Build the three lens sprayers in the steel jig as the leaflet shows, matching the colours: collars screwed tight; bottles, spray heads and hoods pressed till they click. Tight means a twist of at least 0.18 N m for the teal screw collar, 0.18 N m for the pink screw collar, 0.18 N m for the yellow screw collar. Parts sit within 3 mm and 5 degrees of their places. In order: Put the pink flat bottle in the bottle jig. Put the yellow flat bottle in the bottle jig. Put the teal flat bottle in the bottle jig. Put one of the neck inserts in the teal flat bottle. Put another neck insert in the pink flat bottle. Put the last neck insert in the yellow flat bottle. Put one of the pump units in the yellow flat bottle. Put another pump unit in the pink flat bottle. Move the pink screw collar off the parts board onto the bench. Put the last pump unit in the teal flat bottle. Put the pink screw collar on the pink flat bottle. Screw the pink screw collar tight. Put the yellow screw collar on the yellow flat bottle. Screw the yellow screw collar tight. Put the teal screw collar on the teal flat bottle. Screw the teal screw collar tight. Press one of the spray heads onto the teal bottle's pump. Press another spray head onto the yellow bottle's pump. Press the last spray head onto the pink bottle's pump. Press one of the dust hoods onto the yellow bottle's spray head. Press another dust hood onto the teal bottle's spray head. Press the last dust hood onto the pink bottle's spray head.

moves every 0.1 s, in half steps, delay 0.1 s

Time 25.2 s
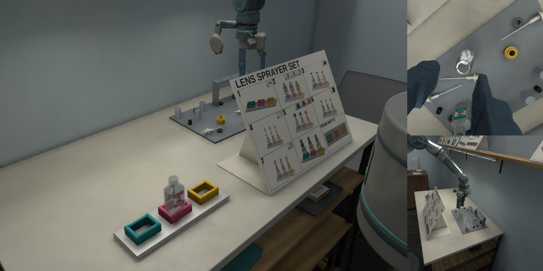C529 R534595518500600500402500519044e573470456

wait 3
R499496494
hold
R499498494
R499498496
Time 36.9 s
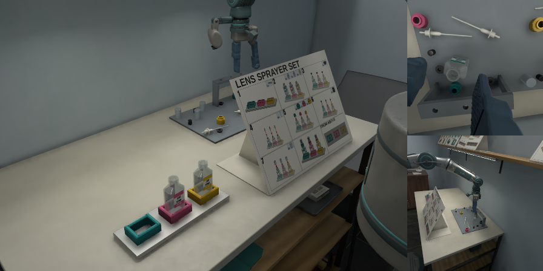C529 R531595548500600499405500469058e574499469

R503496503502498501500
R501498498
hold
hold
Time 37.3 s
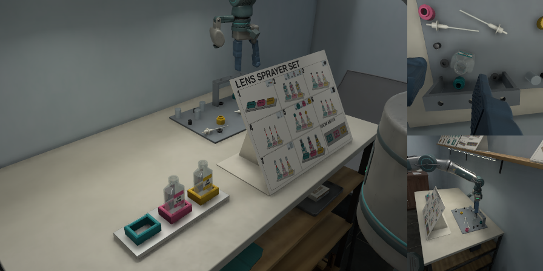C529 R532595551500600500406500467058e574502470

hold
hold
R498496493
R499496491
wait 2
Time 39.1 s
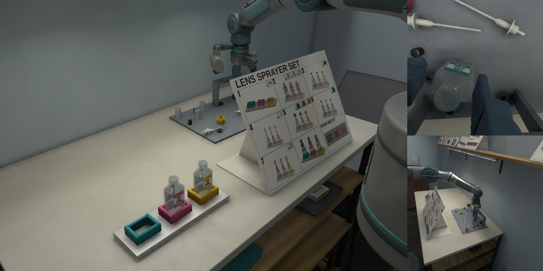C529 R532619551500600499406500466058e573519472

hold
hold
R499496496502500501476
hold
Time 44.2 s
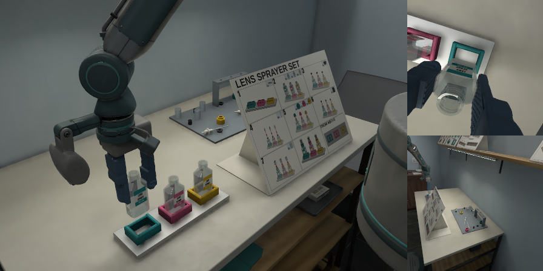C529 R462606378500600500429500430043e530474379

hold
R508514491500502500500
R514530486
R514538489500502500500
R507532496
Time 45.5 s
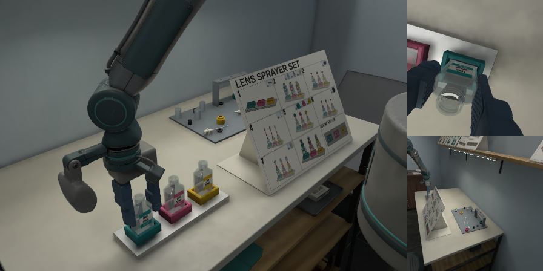C529 R464619376500600501428500431043e526483378

R504508498
R504500498
R504496498
R504492498
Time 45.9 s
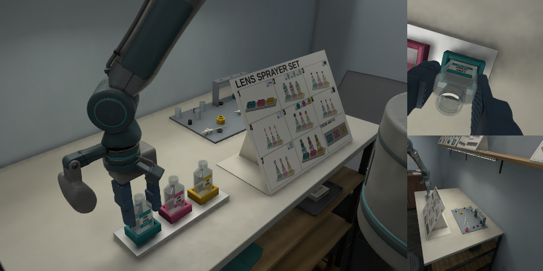C529 R464619376500600501428501431043e526482378

hold
hold
R503494500
R503496500497500500515
R503498500
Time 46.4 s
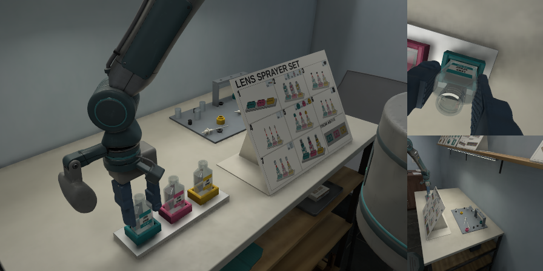C529 R464619376500600501428501431043e526482378

hold
R503498500
hold
R501496499
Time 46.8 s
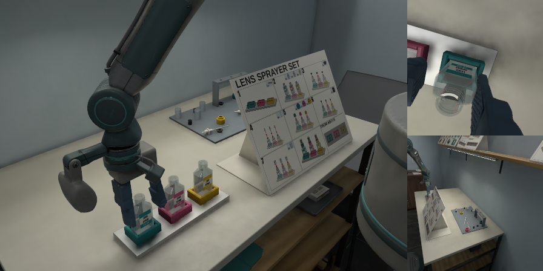C529 R464619376500600500428500431058e526482378

R500492497
R500474497
R501454499
R503436500
R506432506500502500468
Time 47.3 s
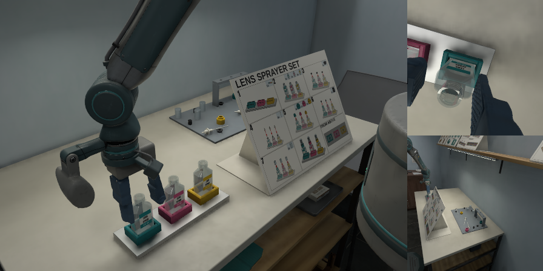C529 R463615375500600500428500431058e527479378

R516436532503512500500
R530448567503526500500
R546472598504538498500
R554494615504544498500
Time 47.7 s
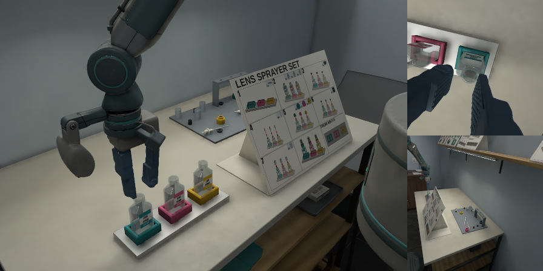C529 R466603381500600501422500437026e532469381

R557510622506546499500
R558510624506546501500
R559510623506546501500
R558508623506546502500
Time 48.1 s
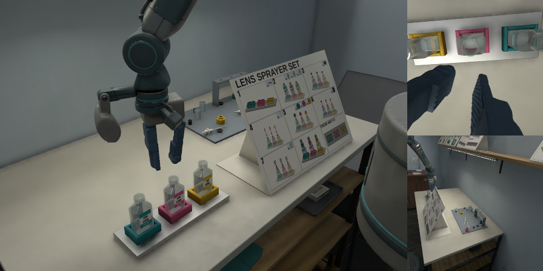C529 R477603406501600503407502464026e536465394

R556508624506546502500
R555508623508546502500
R556510623508546501500
R557510622508546502500
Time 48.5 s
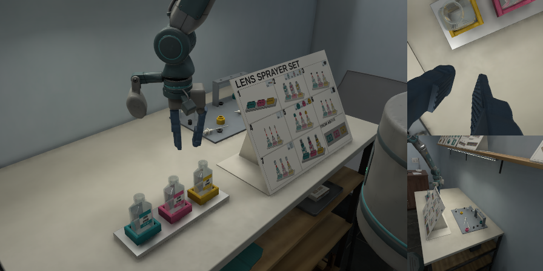C529 R487606431501600506400501496026e540464409

R558508624506548504500
R556508624506546503500
R556510625507546505500
R556510623507546504500
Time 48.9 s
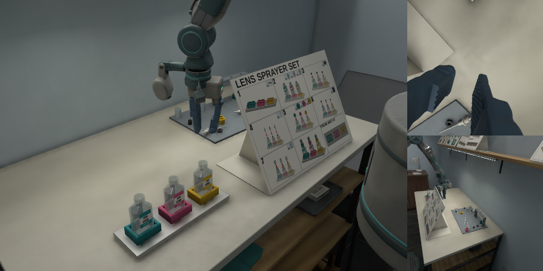C529 R498608455502600509404499529026e545466423

R557510624509546505500
R554508623507546505500
R556510623508546505500
R555510623508546504500
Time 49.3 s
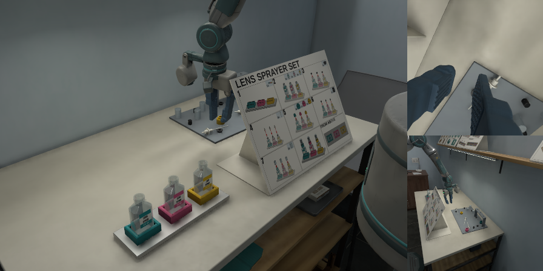C529 R509610480502599513419494558026e552470437

R556510623508546506500
R555508624507546507500
R555508624508546506500
R553510623508546506500
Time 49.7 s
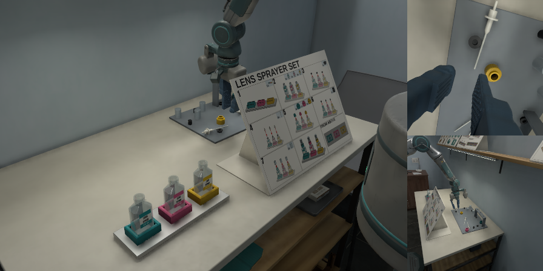C529 R520613506502599515442489581026e560476450

R554510622509546508500
R552510622509546509500
R554508623510546508500
R553510621508546509500
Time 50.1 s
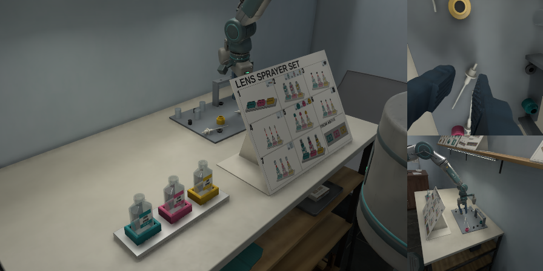C529 R531615531503598519471483594026e568486461

R552508620509544508500
R548508612509540509500
R539506589508532506500
R528502561506524506500
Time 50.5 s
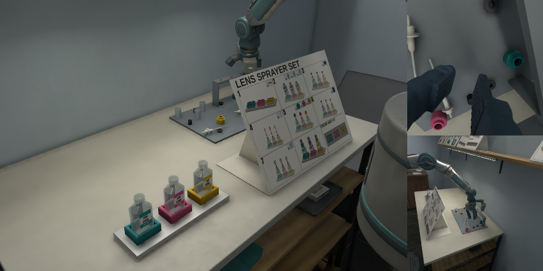C529 R542618555504598522503478598026e575501471

R513500535504514504500
R506498517504508501500
R501498504
hold
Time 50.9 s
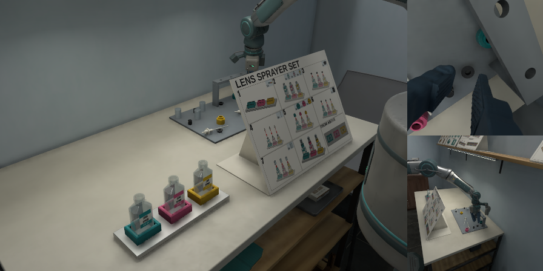C529 R546619565504597523515477596026e578509474

hold
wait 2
R502496498
R499496496
R499496494
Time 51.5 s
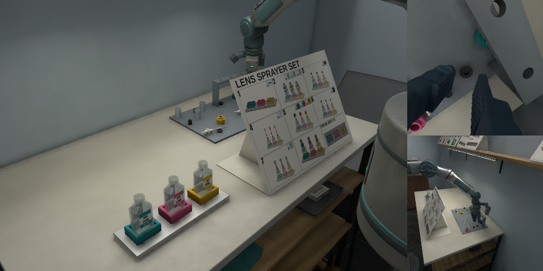C529 R546618565504597524516476596026e578509474

hold
hold
hold
R505516503
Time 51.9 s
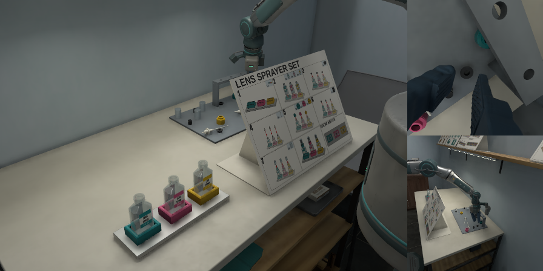C529 R546618565504597524516476596026e578509473

R508536511
R508550511
R503544508
R502530500
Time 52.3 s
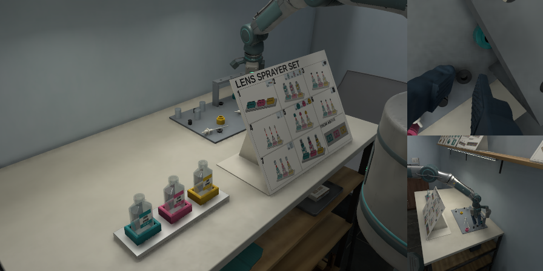C529 R547626567504597524516476596026e579517475

R501518496
R501506496
R499500496
hold
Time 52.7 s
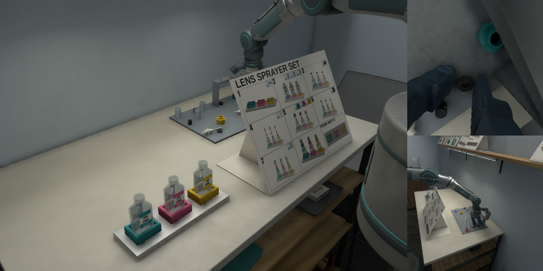C529 R547630567504597524515476596026e579522475

hold
R499498496500500500497
hold
R501500496
R501502496
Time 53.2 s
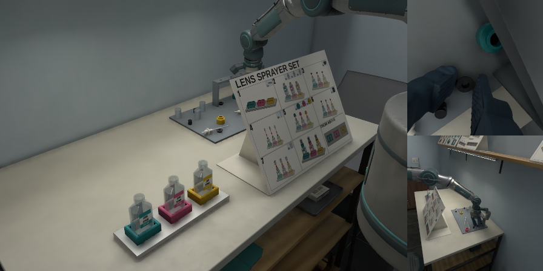C529 R547630567504597524515476596023e579523475

R501502496
hold
hold
hold
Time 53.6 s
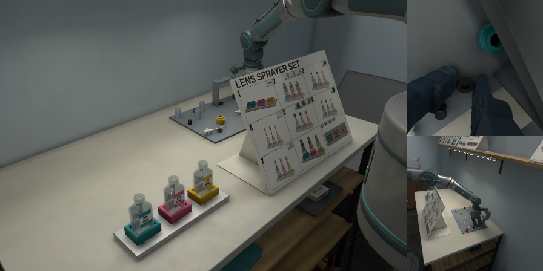C529 R547630567504597523515476596023e579524475

hold
R501502496502500500496
hold
hold
R502502498
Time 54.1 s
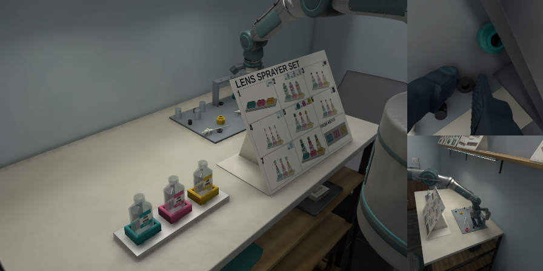C529 R547630567504597524515476596022e579523475

hold
hold
hold
hold
R501476496
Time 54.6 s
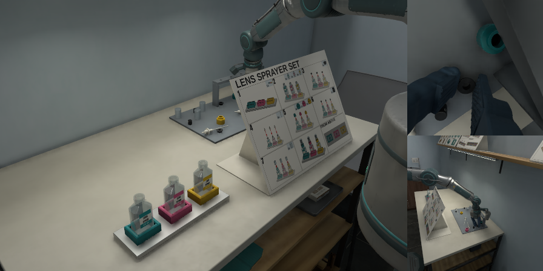C529 R547631567504597524515476596020e579524475

R496454488500498500500
R477438457500492500500
R457444420500488500500
R443456395498484498500
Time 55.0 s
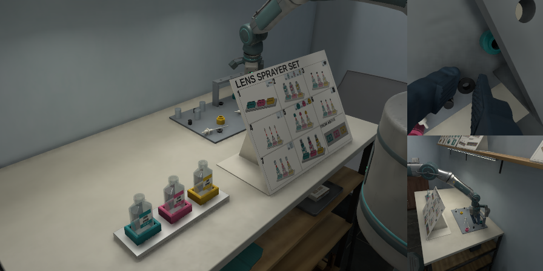C529 R544623562503597524512476596020e578513474

R439472388498482498500
R436480385496480500500
R434482383496480500500
R434480383496480500500
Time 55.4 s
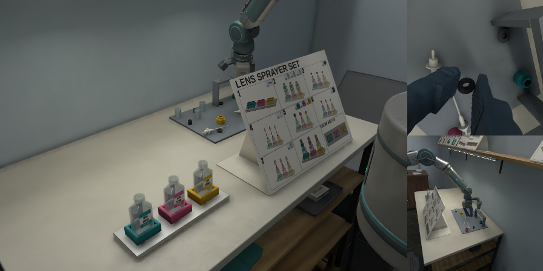C529 R531617540500597523500477597020e570493466

R434480383498482500500
R434480384498482500500
R435480384498480500500
R435482384496480500500
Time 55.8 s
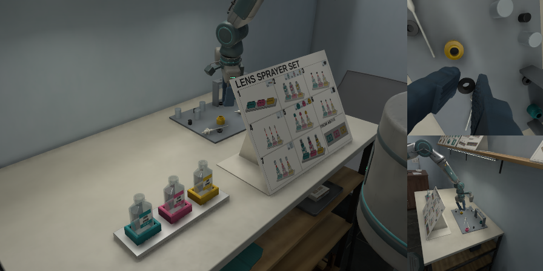C529 R518614517497597523487477597020e562481455

R435480385496480499500
R436482384498480500500
R439482382498480502500
R445482380498480501500
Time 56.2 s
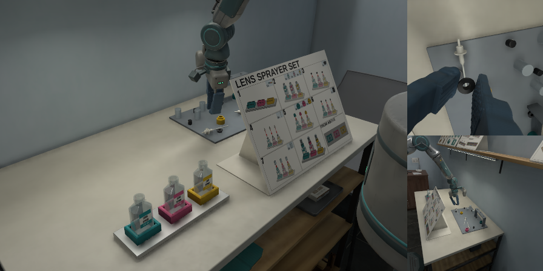C529 R505611494495598521473478594020e554474443

R447480379498482501500
R451480378498480499500
R454480378500480500500
R458482377499480502500
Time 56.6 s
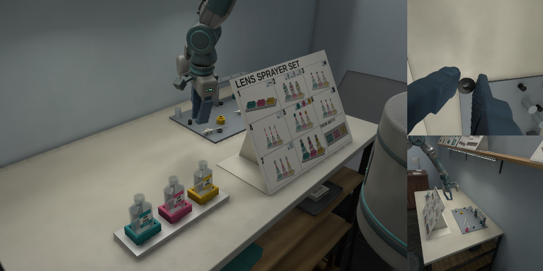C529 R494607469492598520460479589020e548468429

R461482374499482502500
R465480373497480501500
R467480373497480501500
R467482374499480502500
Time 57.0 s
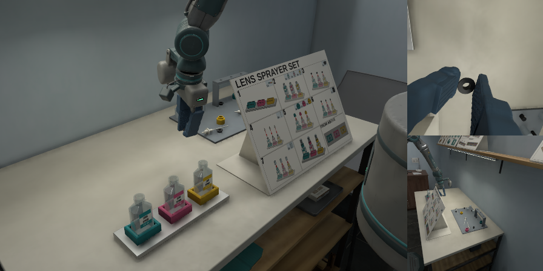C529 R486604444489598519449478583020e543463414

R466482374500482500500
R467482375500480500500
R468480375499480502500
R468480376499480502500
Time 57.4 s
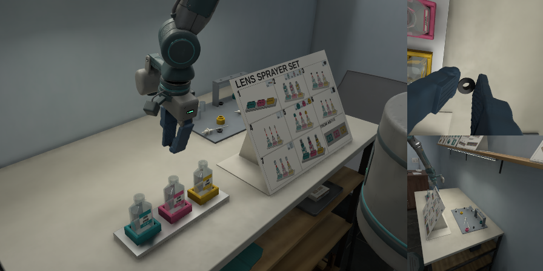C529 R479601419486597518438477575020e541460399

R467480375500482503500
R467482378501482501500
R471482386500482500500
R477486411499486501500
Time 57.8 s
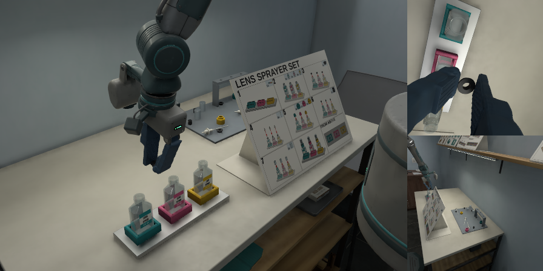C529 R472597394483597517429476566020e540458384

R484490438499490501500
R491494465498494501500
R497494481
R502496493
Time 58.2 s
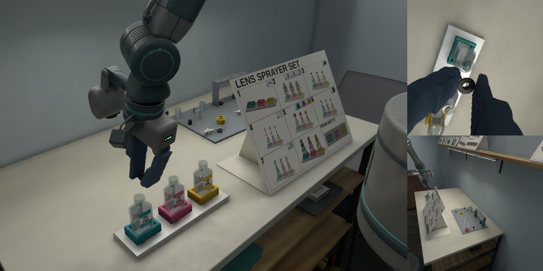C529 R468596382482597516425476562020e540459376

hold
hold
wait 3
R504498502
hold
